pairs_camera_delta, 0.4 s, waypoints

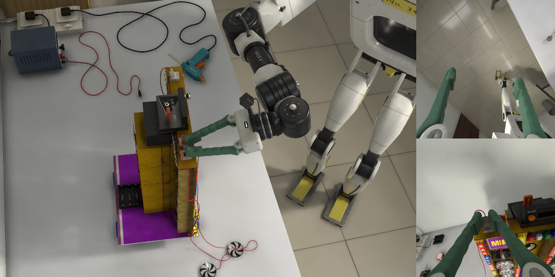R -42 18 1220, -96 26 10, -16 -81 57, 12. L 760 115 1006, -8 57 82, -85 -47 25, 124. Camera 1580, 5 -54 -84

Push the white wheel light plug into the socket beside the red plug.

R: position x=+0 y=+0 z=+0 grip=-12 | L: position x=+0 y=+0 z=+0
